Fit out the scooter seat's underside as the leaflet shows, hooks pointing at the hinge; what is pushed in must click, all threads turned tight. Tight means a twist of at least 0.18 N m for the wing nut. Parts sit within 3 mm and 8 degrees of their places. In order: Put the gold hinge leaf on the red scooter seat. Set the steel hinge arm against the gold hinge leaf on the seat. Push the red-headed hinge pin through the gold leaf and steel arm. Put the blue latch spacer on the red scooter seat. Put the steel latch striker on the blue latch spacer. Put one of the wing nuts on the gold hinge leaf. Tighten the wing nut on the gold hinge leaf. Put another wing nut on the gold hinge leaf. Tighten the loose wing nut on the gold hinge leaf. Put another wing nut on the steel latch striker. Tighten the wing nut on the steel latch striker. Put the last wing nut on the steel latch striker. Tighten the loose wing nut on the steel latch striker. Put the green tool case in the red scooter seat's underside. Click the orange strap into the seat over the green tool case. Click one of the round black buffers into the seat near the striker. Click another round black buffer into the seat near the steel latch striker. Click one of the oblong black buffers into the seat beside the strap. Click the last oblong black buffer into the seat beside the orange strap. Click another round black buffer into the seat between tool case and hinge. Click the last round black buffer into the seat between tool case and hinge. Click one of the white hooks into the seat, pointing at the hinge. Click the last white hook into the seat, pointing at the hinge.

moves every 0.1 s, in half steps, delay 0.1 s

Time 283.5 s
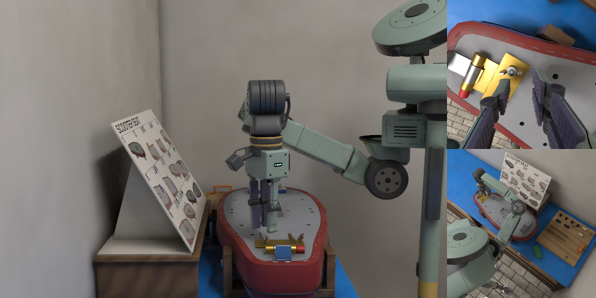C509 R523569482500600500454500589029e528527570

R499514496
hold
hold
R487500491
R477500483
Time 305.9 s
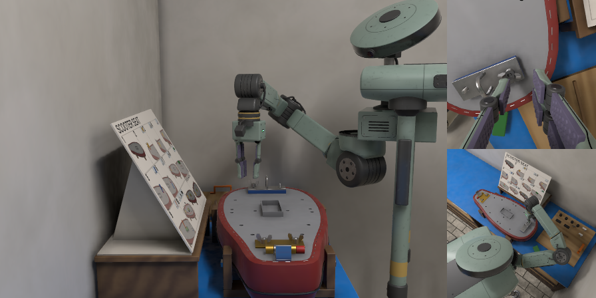C509 R520565590499600500408500539029e555528670

R507518496
R497512480
R489506468
R481500466
R471500470
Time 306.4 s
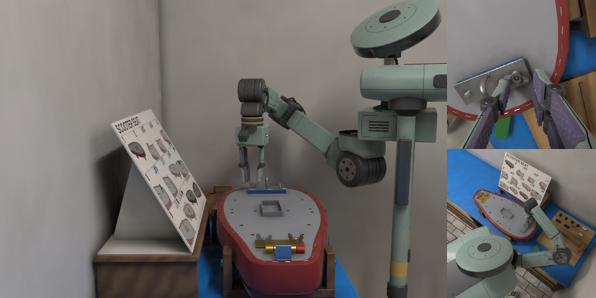C509 R521568588500600500408500539029e554529669

R462500489
R463498508
R477488516
R501480512
R525482516
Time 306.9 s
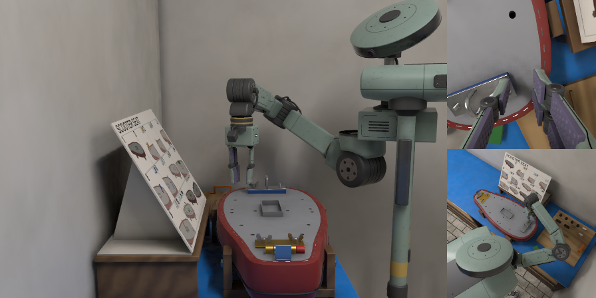C509 R514568586500600500408500539029e550528666

R538490525
R536502528
R528508521
R517516508
R505518497
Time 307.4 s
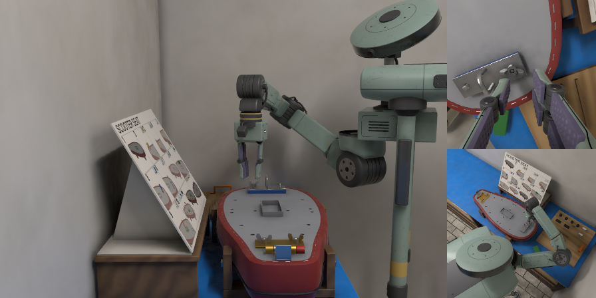C509 R521566591499600500408500539029e557529671

R501514496
hold
hold
hold
R496500485
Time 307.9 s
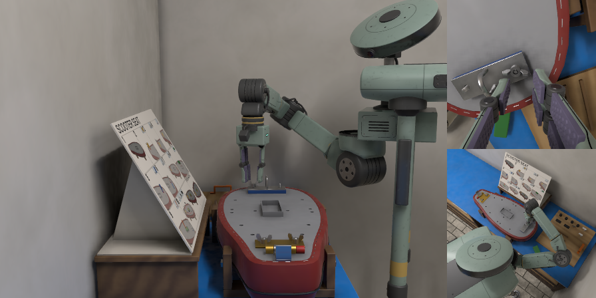C509 R522568591500600500408500539029e557530672

R490500470
R482500463
R470500466
R461500487
R463498510
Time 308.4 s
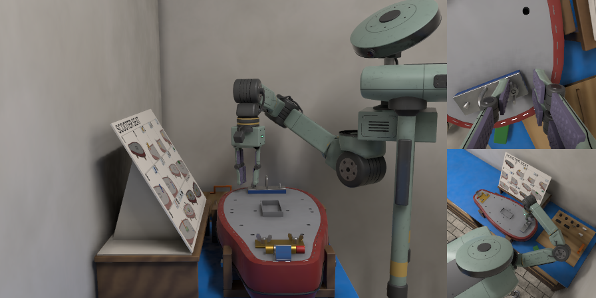C509 R517569584500600500408500539029e552527666

R477490516
R502480514
R525480516
R538490525
R536502526
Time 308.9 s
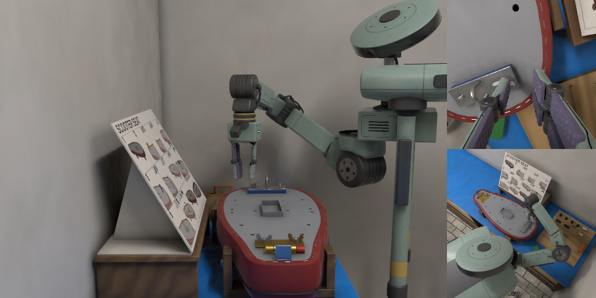C509 R517565588500600500408500539029e553527667

R528510519
R517516508
R505518497
R497514480
R491506467
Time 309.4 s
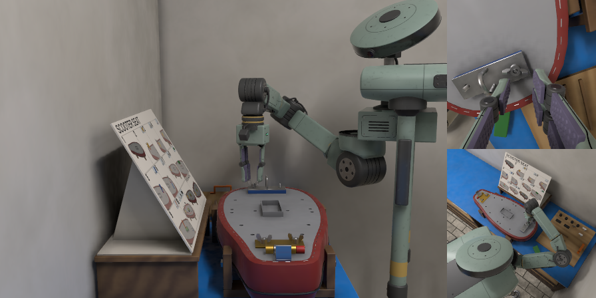C509 R522568591500600500408500539029e557529672

R482500463
R471500468
R462500489
R461498510
R477488516
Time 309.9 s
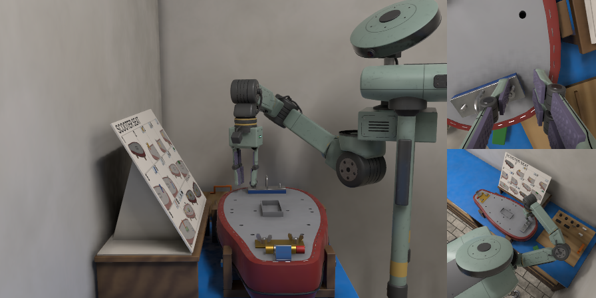C509 R516569585501600500408501539030e551527666

R499480513
R525480516
R538490525
R538502525
R528510519
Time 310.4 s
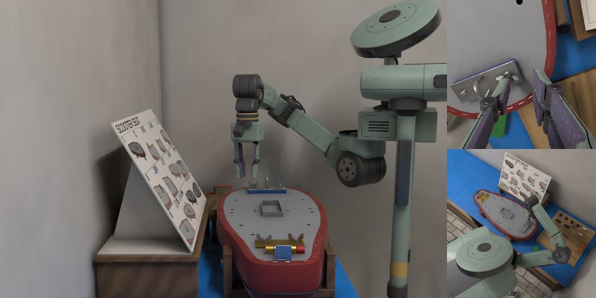C509 R519565590500600500408500539029e554527669

R515516509
R505518497
R497514480
R491506467
R481500466
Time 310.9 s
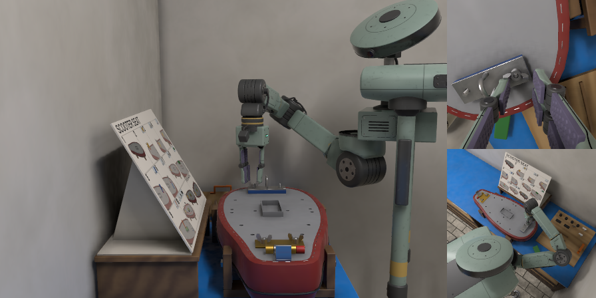C509 R521569589500600500408500539029e556529671

R471500468
R461500487
R463498508
R477488516
R502480514
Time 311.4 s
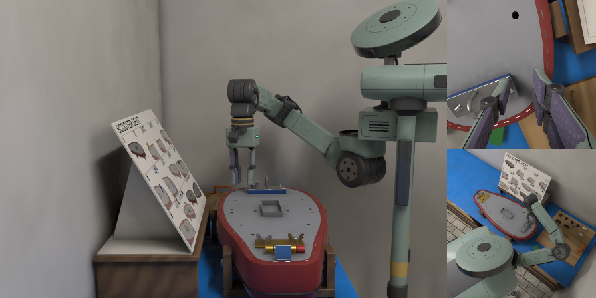C509 R514569586500600500408500539029e551528666

R525480518
R538490525
R536502526
R528510519
R517516508
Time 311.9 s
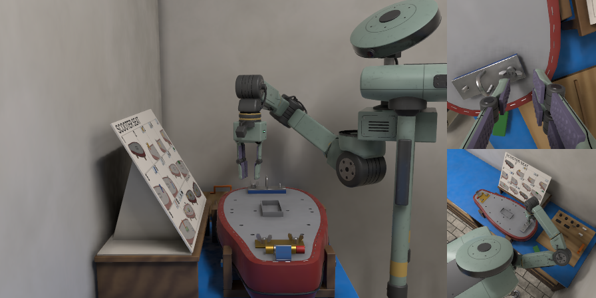C509 R520566591499600500408500539029e556528670

R505518495
R497514480
R492506469
R483500465
R470500466
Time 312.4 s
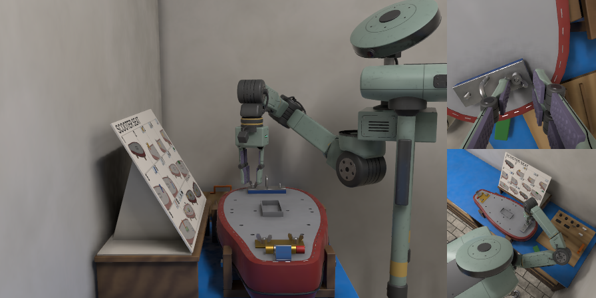C509 R521569587500600500408500539029e555528670

R461500487
R461498508
R477488516
R500480515
R525480518
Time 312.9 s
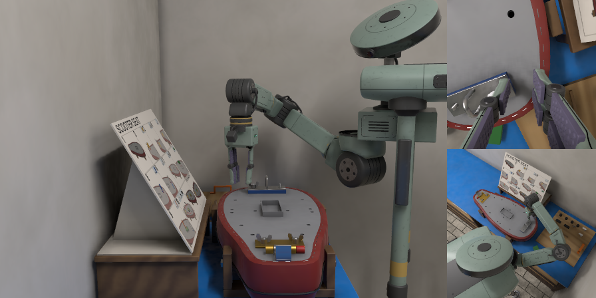C509 R514568586500600500408500539029e551527666

R538490525
R536502526
R528510519
R516516506
R506518498
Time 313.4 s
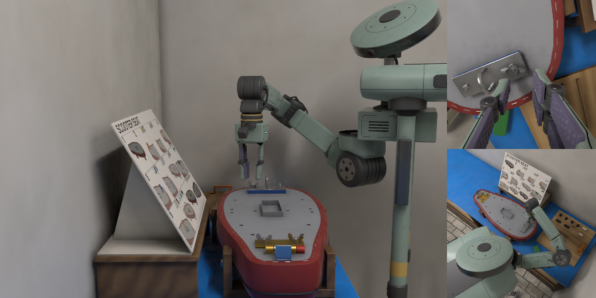C509 R521567592500600500408500539029e557528671

R501512496
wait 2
R500500500
R499500498
R496500486
R493500473e476496481
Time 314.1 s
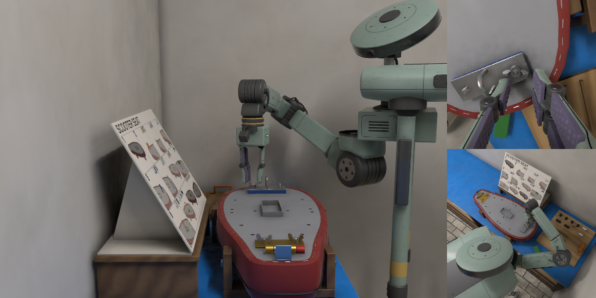C509 R522569591500600500408500539029e557529671

R490502472
R494502477500500500494
R504504491
R512506499
R511508503
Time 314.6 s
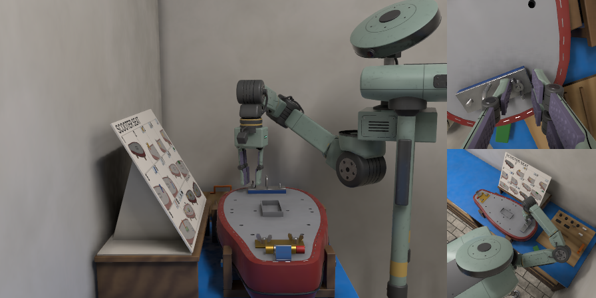C509 R521569586500600501408500539023e553528668

R504508501
R500504500
R500502500
R500500500500500500477
R500500500
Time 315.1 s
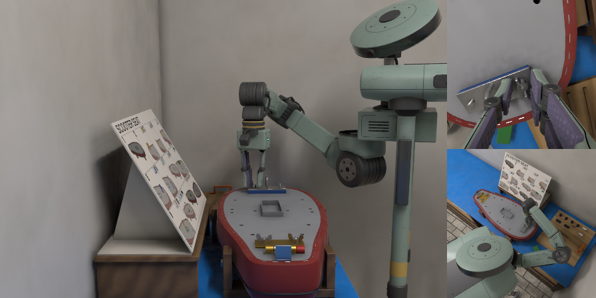C509 R522571586500600500408500539023e554528669

hold
hold
hold
hold
hold
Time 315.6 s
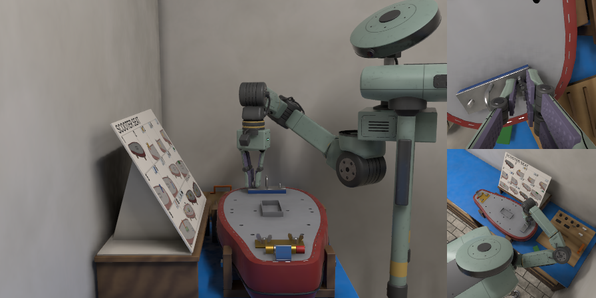C509 R522571586500600500408500539011e554528669

hold
R500500500500508500500
R500500500500544500500e512484499
R500500500500582500500e512486499
R499500498500606500500e504494499
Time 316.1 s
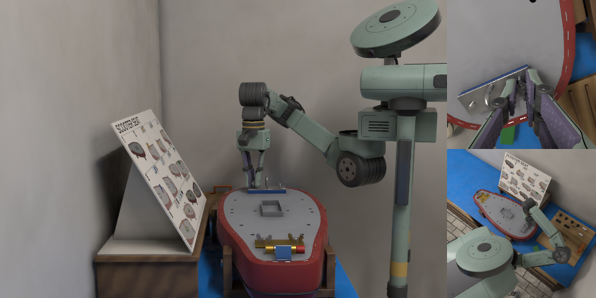C509 R522571586500600500413500549010e555527669

R499500498500610500500e496504501
R499500498500612500500e498502501
R500500500500614500500e500500500
R500500500500610500500e498504501
R500500500500610500500e504496501
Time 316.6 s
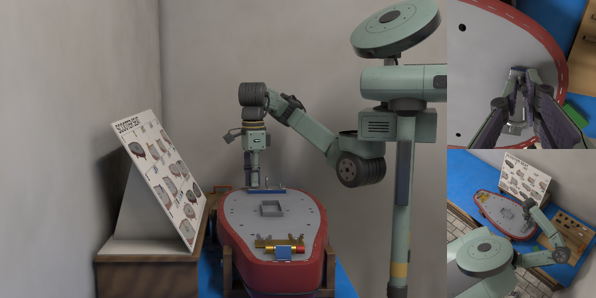C509 R522571586500600500491500600010e555526668

R500500500500610500500e506492500
R500500500500608500500e501500502
R500500500500600500500e498504501
R500500500500592500500e498504501
R500500500500580500500
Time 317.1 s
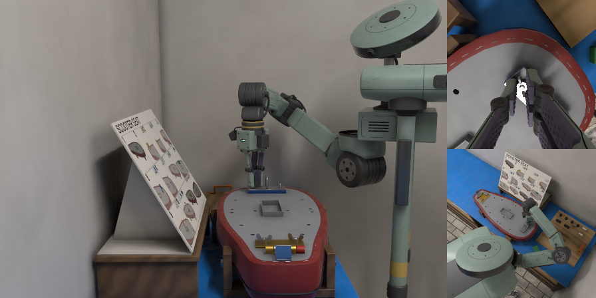C509 R522571586500600500575500566010e555526669

R500500500500480500500e500500500
hold
hold
hold
hold
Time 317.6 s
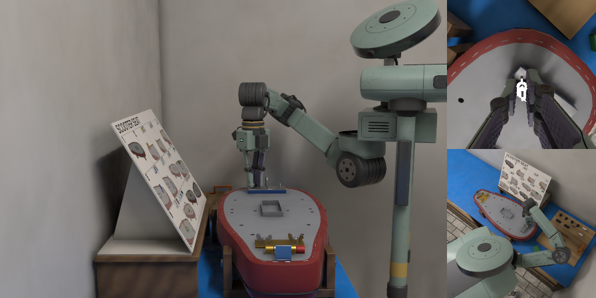C509 R522571586500600500580500560011e555527669

R500500500500498500512
hold
hold
hold
R500492500
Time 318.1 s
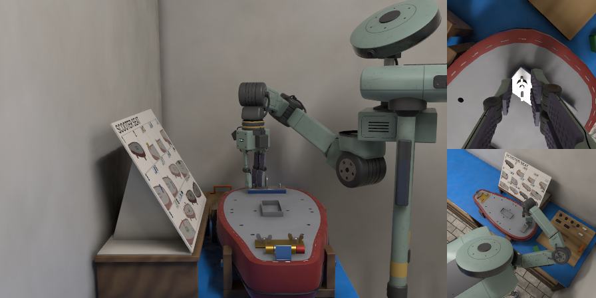C509 R522571586500600500579500561023e555527669

R500466500
R494446508
R477450531500506500500
R455470557500512500500
R440496578500516500500
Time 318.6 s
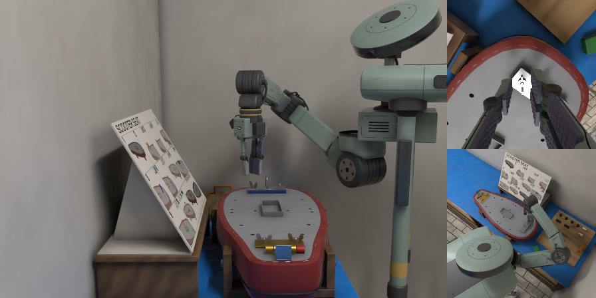C509 R519562590500600500581501559023e557524668

R434516586502518499500e515530527
R433526590502518499500
R430530589502518499500
R432532588501518502500
R431536591501518502500
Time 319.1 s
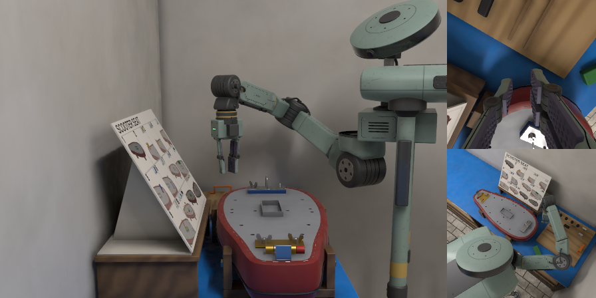C509 R502566612501600500589499546023e561530674

R431540591501518502500
R434542586502516501500
R435544583502516501500
R435546581502516501500
R433550584501518502500e482534503
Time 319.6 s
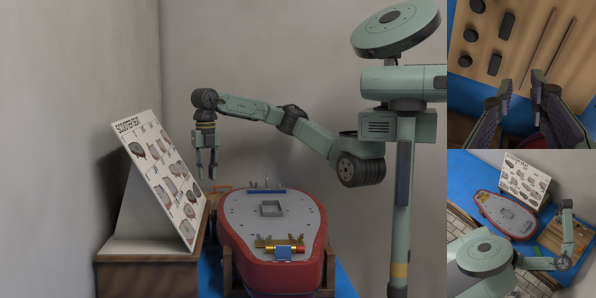C509 R485577634501600500595499532023e561537677

R435552581501518502500
R435554581501516502500
R438552577502516501500
R449544563502514501500
R464530545502510501500
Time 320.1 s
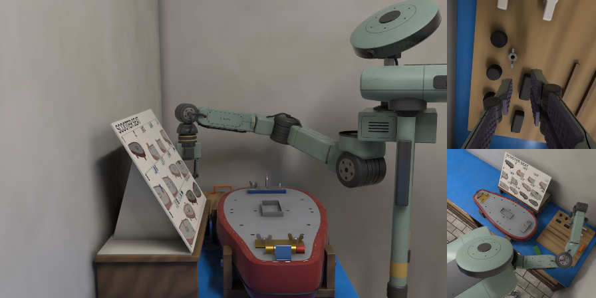C509 R469590655501600499599499517023e555545677

R481516522
hold
hold
hold
hold
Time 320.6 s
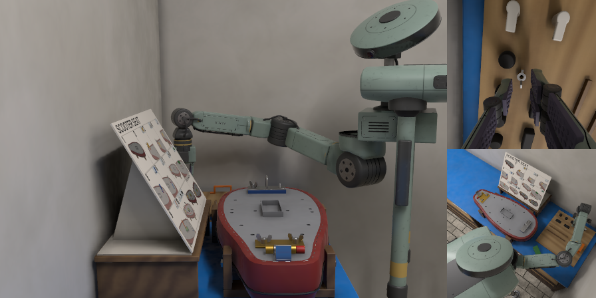C509 R465593659500600500599500514023e553547675

R500512500500504500500
R500526500499508502500
R500536500
R500534500500504500500
R500528500
R500520500
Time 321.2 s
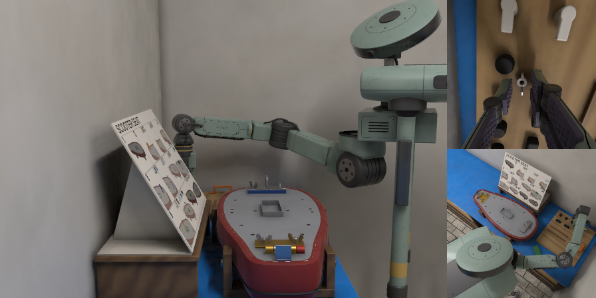C509 R465599659500600500599500510023e554549677

R500510500
hold
hold
R500500500500500500477
hold
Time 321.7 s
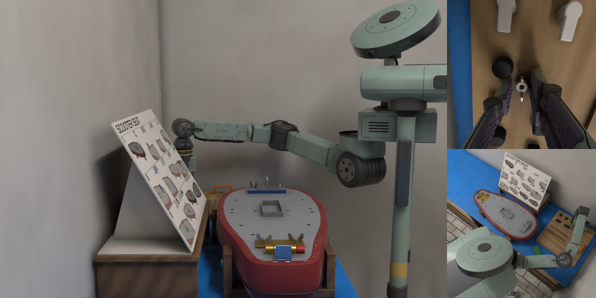C509 R465601659500600500600500510023e554551677

hold
hold
hold
hold
hold
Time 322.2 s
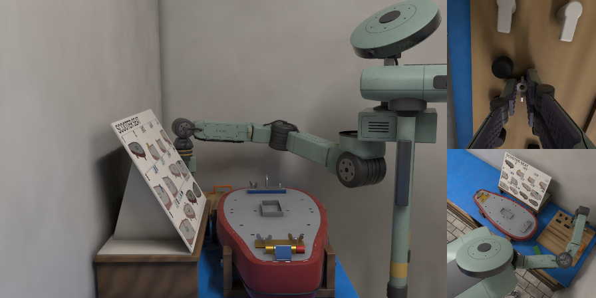C509 R465601659500600500600500510011e554551677

hold
hold
hold
R501472498500496500500
R507448494500490500500
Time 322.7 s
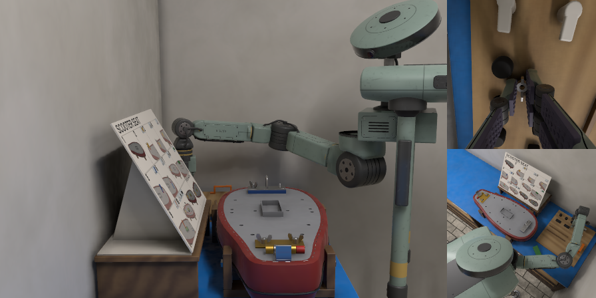C509 R465601659500600500599500510011e554551677

R520442480500470500500
R535458468500448500500
R541468460500434500500
R543472460500432500500
R541472458499432498500e523484508
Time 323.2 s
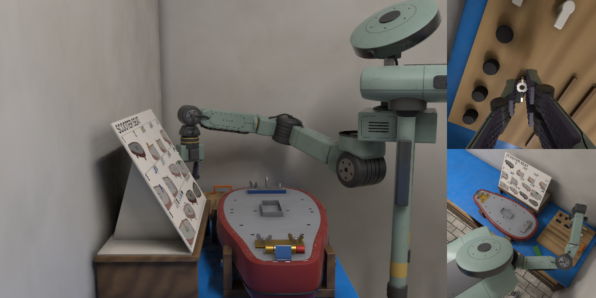C509 R472589653499600500588501547011e557545678

R543472458499430498500e524474506
R543474460499432498500e520480505
R543474460499432498500e518490506
R541476460499434498500
R541476458499434498500
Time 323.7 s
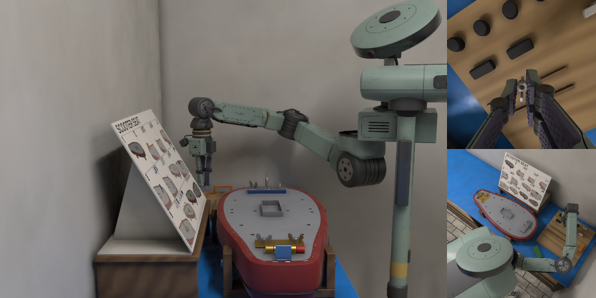C509 R483582642500600500546500589011e563541680

R543476458498432501500e519474501
R543476460498432501500e521472501
R543476460499432498500
R541478460499432498500
R543478458499430498500
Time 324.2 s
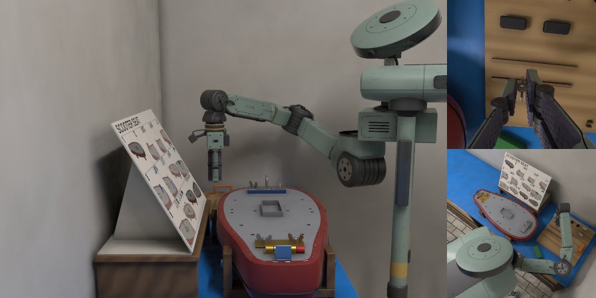C509 R494576631500600500486500599011e567537681

R543480460500432500500e506490498
R543480458500432500500e512478497
R541480458499434498500e505484497
R543480458499432498500e493502498
R541482460499432498500e497494497
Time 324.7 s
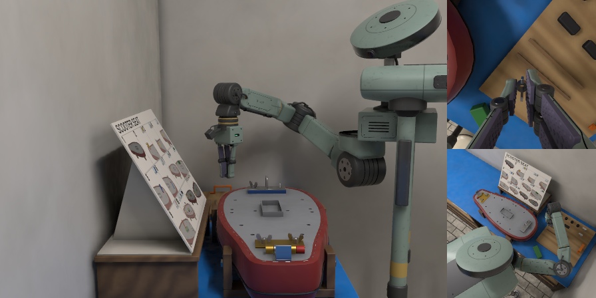C509 R505571621500600500433500574011e569535680

R543480458500432500500e505482495
R543478458500432500500e498488494
R543480460499434498500
R541480460499432498500e488496493
R541480458499432498500e496482491
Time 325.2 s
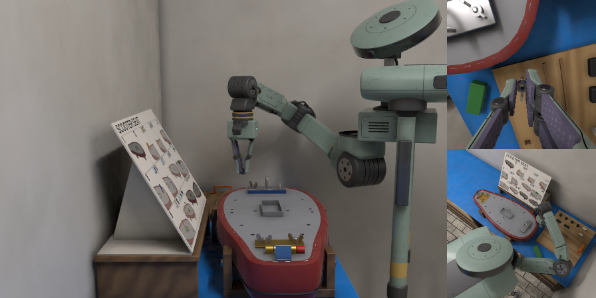C509 R516566610500600500402500522011e567534679

R543480458500432500500e487488489
R543480458500432500500
R541482460499434498500e480496487
R541482460499434498500e488484485
R543482458499432498500e479490483
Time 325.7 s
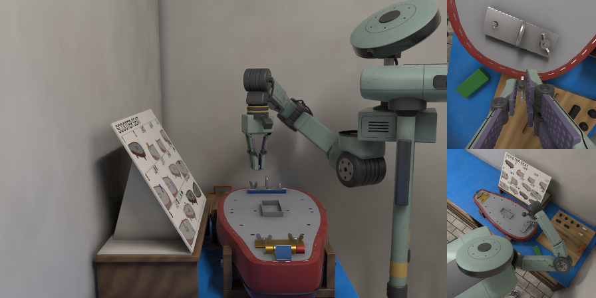C509 R527561599500600500407500463011e563532676

R543490458500430500500
R543498458499430498500e468502482
R543506460499432498500e477494483
R541514460499436498500e473500482
R528532472500456500500
